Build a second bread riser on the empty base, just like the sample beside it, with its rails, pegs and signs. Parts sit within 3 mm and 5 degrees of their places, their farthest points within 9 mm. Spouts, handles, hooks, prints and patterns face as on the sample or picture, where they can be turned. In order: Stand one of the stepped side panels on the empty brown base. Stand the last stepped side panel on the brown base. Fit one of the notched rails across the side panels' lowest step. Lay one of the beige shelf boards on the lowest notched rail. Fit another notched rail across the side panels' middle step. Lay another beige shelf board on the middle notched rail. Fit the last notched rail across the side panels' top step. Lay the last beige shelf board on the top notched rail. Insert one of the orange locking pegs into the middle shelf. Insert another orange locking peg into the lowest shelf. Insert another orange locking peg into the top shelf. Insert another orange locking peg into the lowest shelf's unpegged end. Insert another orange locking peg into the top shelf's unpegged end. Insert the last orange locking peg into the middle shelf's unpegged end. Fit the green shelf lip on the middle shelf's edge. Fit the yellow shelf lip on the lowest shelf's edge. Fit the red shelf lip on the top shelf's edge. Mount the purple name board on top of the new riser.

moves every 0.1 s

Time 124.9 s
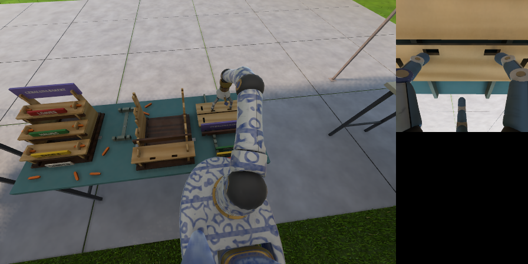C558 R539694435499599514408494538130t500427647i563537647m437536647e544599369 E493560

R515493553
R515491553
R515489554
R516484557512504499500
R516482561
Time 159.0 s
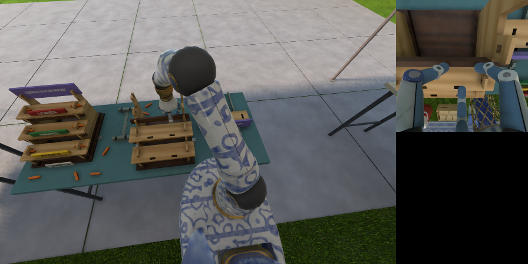C558 R463658379499600508592504461057t500463646i532518646m468518646e495553331 E493560

R523480494t500484500i514508500m486509500
R535485493499500499500t500483500i516509500m484509500
R544492493t500483500i516509500m484509500
R549498497498501499500t500483500i516509500m484509500
R549503500498500499500t500484500i516509500m484509500
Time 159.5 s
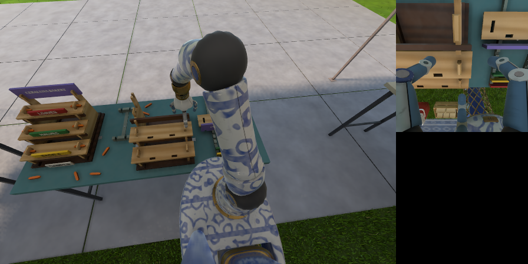C558 R485652374499600507592504461111t500436647i555531647m446532647e507543326 E493560

R549507506498500498500t500483500i516509500m484509500
R548510515498500498500t500490501
R543514526t500493500m494503500
R539518535t500496499
R533521541499500499500t500498499
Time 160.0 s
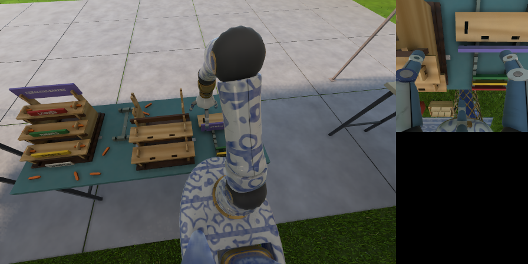C558 R510658381499600505592502461142t500418647i571541647m429541646e516546333 E493560

R530521548
R527521553502500499500
R526521556
R526521560
R525521562505500500500
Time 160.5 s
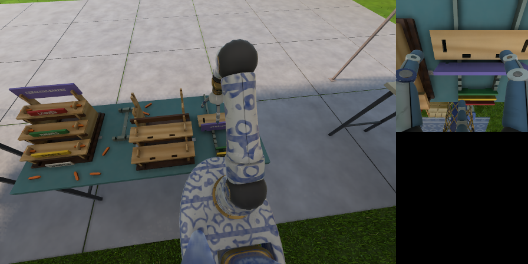C558 R526672400500600501592500461142t500418646i571541647m429541647e522562352 E493560

R525522563
R525523563507499499500
R523523559
R520520553
R514511548509499500500
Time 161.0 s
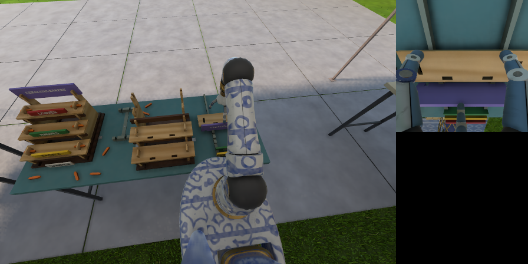C558 R538688411500600498592499460142t500418646i571541647m422542644e528581364 E493560

R509504551m512497506
R505498549m524495512
Rm533495516
Rm540494518
Rm546493519
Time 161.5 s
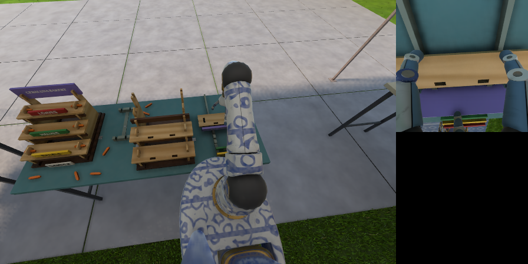C558 R543692413504600498590495456142t500417646i571541647m403543632e529585366 E493560

R496495545m551492520
R496501549513490506500m557491520
R495509552515487508500m562490520
R501488540507499500500m571487523
R500484536m583486528
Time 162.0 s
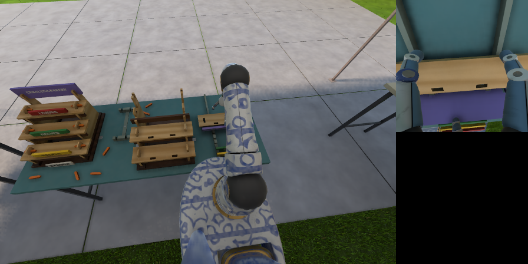C558 R545695415507600499590493457142t500417646i571541647m392544622e528588367 E493560

Rm585489529
R491488544511492507500m577493520
Rm571492515
Rt500487493i497499500m551495516
Rt500499500i498499499m503505500
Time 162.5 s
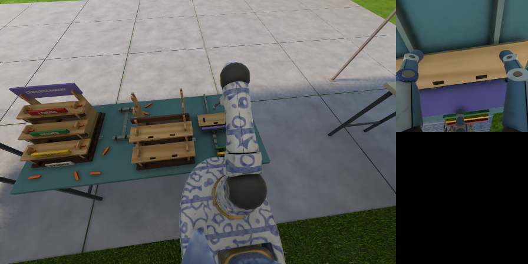C558 R545692412506600495586492450142t500414645i570540647m409546636e528585366 E493560

Rt500501499i498499499m509501504
Rt500504501i496498500m516498509
Rt500502500i495497500m517498510
Rt500503501m516498510
Rm514499509
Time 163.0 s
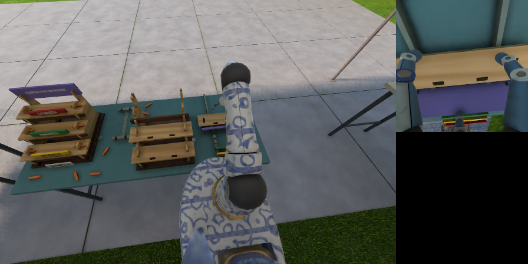C558 R544693412505600495588493453142t500416645i563537647m406546633e528585366 E493560

Rm514499508
Rt500502500
Rt500502500m513499508
Rt500503500
Rt500504501
Rt500504501
Rt500500501i507504500m524491514
R496491548512493502500t500495500i508505500m528490515
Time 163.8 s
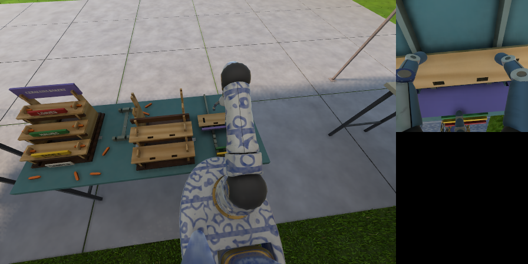C558 R544693412505600495588493454142t500423646i565537646m406546633e528585366 E493560

R494493550512491503500t500495500m532489517
R494493550512492503500m538488518
R495492549512493503500m544486520
R495492550513492504500m550484521
R494493553515491505500m555482521
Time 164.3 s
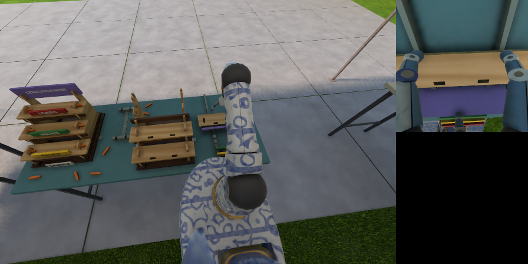C558 R543693413504600496591495458142t500418646i571541646m403546632e529586367 E493560

R494494554516489506500m562481522
R493495554516488507500m569478523
R494494553m574478524
Rm576478526
R495493551513491508500m577479526
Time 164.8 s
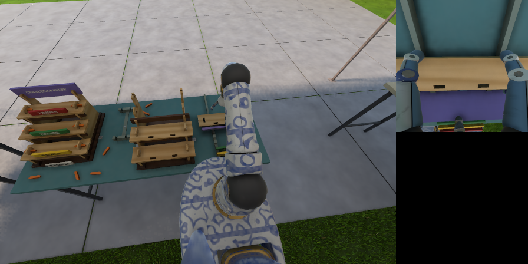C557 R542694415504600500592496462142t500418646i571541646m397550626e528586367 E493560

Rm578480526
Rm579480526
Rm578479526
Rm579480525
R495492550m579480525
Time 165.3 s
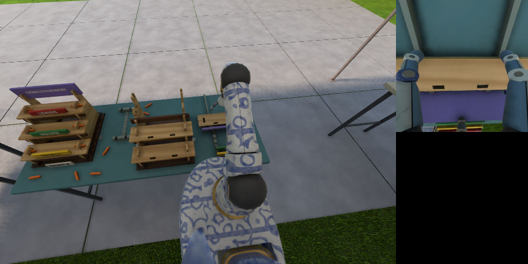C557 R542694415505600500593496462142t500418646i571541646m401557625e528586367 E493560

hold
hold
Rm577476525
hold
R494495551513492510500m573470526
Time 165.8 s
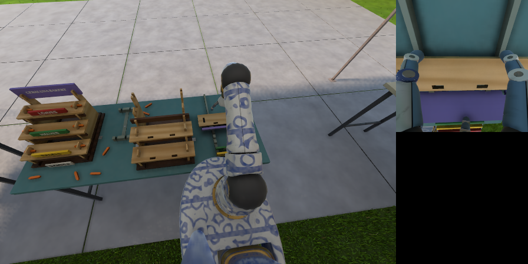C557 R543694415505600500593496463142t500418646i571541646m407567624e528586367 E493560

R494500552513494512500m571467526
R494503553514494512500m571464528
R493505552m572462531
R492505550m573463535
R499487544508498500500m573463536
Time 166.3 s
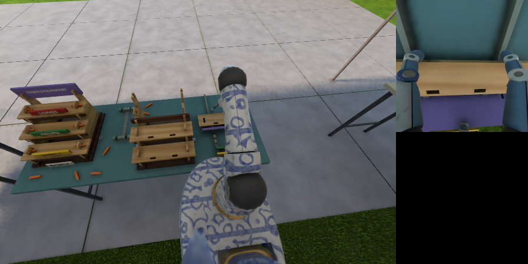C557 R545698416509600500593492466142t500418646i571541646m398566617e526590368 E493560

R499486544509500502500m573463537
Rm571464530
Rm569464526
Rm569463527
Rm569462527
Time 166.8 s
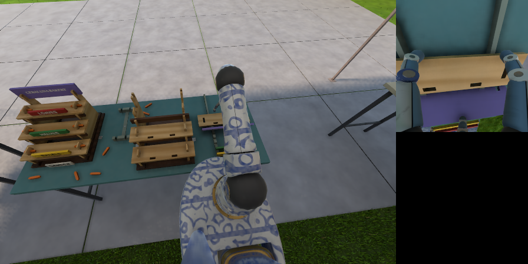C558 R547695414514599497591486461142t500418646i571541646m402559625e524589368 E493560

R488493549
R487493549511493507500m569463527
R487493549t500491496i497498500m537480524
Rt500498499m500499501
Rt500498499i497498500m507495507
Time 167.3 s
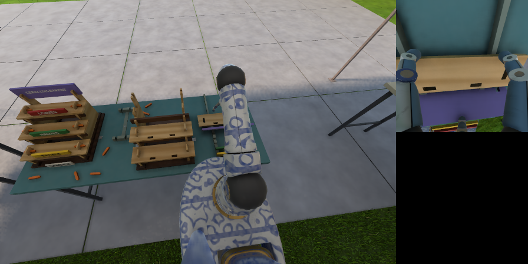C558 R546696414513599497592487463142t500413644i568540647m400558624e525589367 E493560

R489491548t500500499i496497500m510494510
Rt500500499i496497500m511493511
Rt500501500i497498500m510494510
Rt500502501m509494510
Rt500503501m508494509
Rm508495509
hold
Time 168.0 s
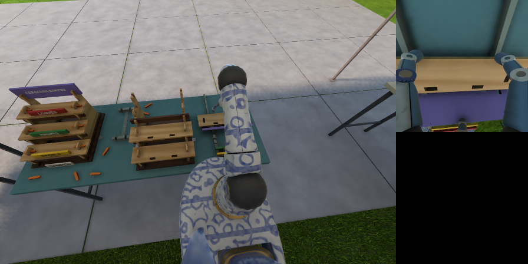C558 R545696414511599497593489465142t500417645i563536647m399560623e526589367 E493560

Rt500502500m508495509
hold
Rt500502501
R493488547t500503501m508495509
R493484547
R493478546t500501500
R493468547511498502500t500501500
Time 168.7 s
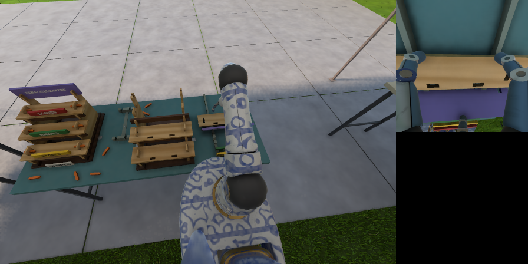C558 R544694413509600496593491465142t500421646i563536647m405557629e526587366 E493560

R492457547t500501500m504497505
R490447545511498501500t500502500m502499502
R487442537t500502500m502499501
R485440529507499500500t500503500
R484440523505499500500t500503501
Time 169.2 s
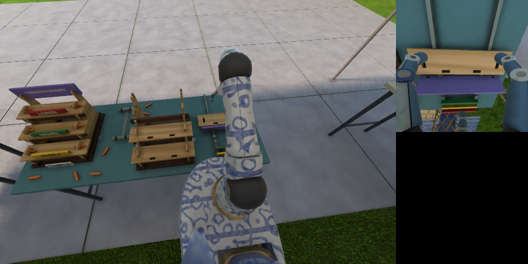C558 R538670415507600501594494465142t500425646i563536647m409555632e524574360 E493560

R484440520504499500500t500504501
R483442516503499500500t500504500
R480445513t500503500
R478447511502499500500
R473452509501499500500
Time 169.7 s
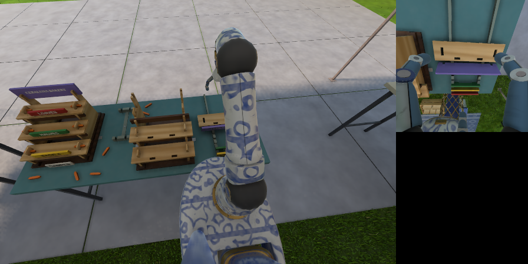C558 R528642411505600501594496466142t500430647i563536647m409555632e520559349 E493560

R467458508
R458468507501500500500t500499500
R451478505
R446488505500499500500t500498500
R442494504
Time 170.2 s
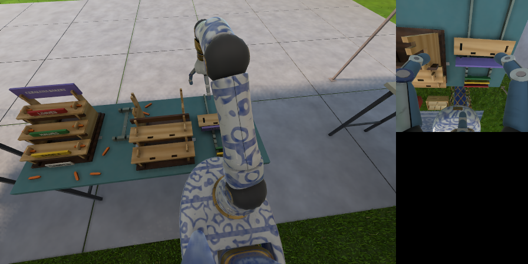C558 R505629405504600501594497466142t500428647i563536647m409555632e512553341 E493560

R442498505501500501500
R440499505
R439501504501499501500e493471459
R438501505502499501500
R437501505
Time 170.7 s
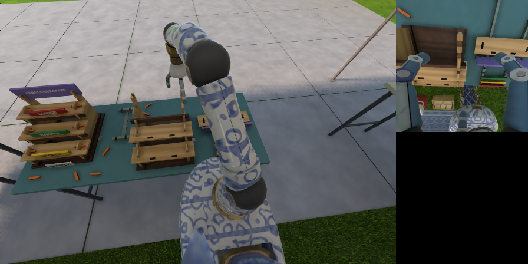C558 R476630398502600500594498466142t500427647i563536647m409555632e503555339 E493560

R436502506503499502500
R435503508
R435504510503499502500
R436509513504499503500
R441513516
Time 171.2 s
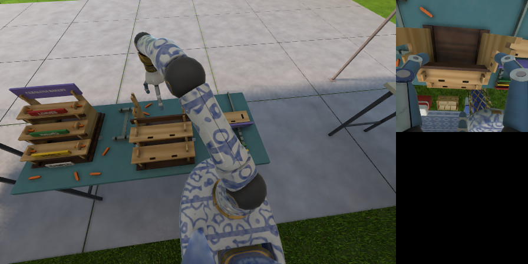C558 R448637394501600500594500467142t500427647i563536647m409555632e490564340 E493560

R452515520
R463514522505499504500
R473508523
R479501521
hold
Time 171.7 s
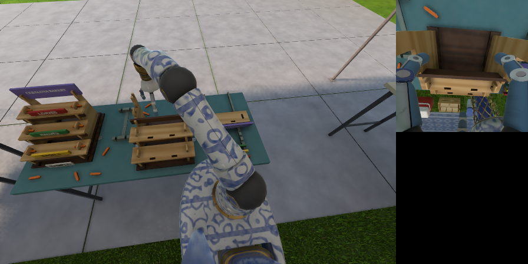C558 R441647395500600500595500467142t500427647i563536647m409555632e485572343 E493560

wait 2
R481489520
Rt500499500i502501500m505497505
R484487520t500491500i508505500m520486515
R489483521t500491500
R499478522504500502500
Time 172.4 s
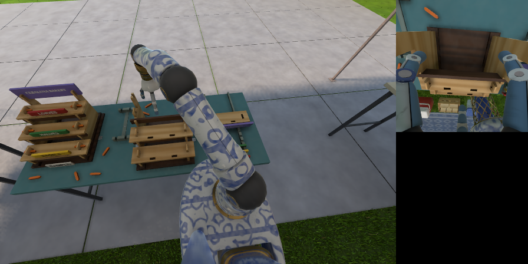C558 R442646395499600501595501467142t500422647i569540647m420547641e485571343 E493560

R509472524504500501500
R520470525504500501500
R529472525503500501500
R535477526502500500500
R540485526
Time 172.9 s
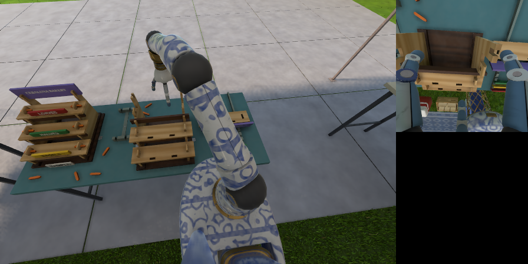C558 R459636399499600501594501466142t500418647i571541647m429541647e495562342 E493560

R542491526502501499500
R544495527
R543500528
R543505528502501499500
R542511528
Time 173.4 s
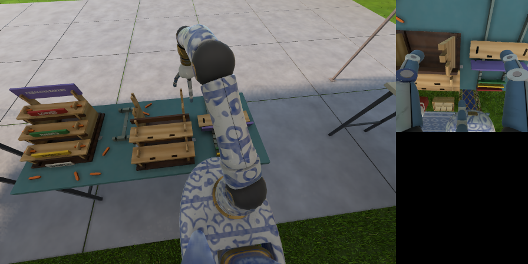C558 R490635405500600501593501465142t500418647i571541647m429541647e507556343 E493560

R541518528
R538524530503500499500
R534529531503501499500
R531532531504501499500
R529533533
